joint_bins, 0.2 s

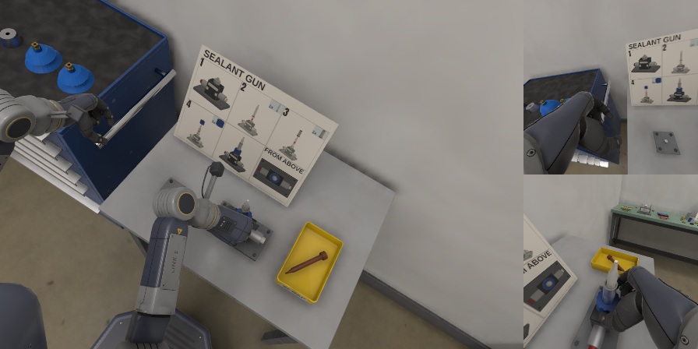R joints -80 36 55 80 -73 -92 120, 473 -36 116, 48 1 -88, 1 -100 -1, 26, tips 14 18 124, 15 73 125, 6 45 63, -10 43 56, -22 42 51. L joints 89 41 -69 121 44 -85 38, 434 327 239, 15 -31 -94, -91 -42 0, 21, tips 15 -22 124, 15 -73 125, 6 -43 74, -10 -40 66, -21 -39 59. Torso joints 711. Base. Camera 174 -118 959, 45 11 -88, 50 -85 15

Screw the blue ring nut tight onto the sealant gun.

158 164 128 73 105 96 193 28 128 128 128 128 127 128 128 128 128 128 128 128 128 128 128 128 128 128 128 128 128 128 56 128 128 128 128 128 128 128 128 128 128 128 128 128 128 128 128 128 128 128
